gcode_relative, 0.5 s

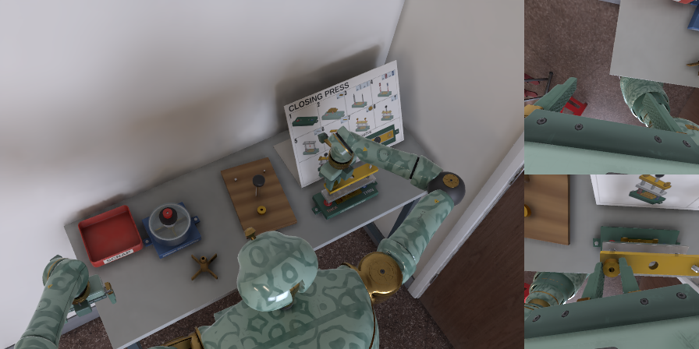R 453 -363 144, 0 0 -100, 34 -94 0, 25. L 335 400 231, 0 0 -100, 0 -100 0, 110. Base. Camera -220 235 1559, 47 -25 -85, -42 -91 3

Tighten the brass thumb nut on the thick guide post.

T1 G91 G1 X0.3 Y0.9 Z-0.4 A0.0 B-0.3 C-0.3 S40.0
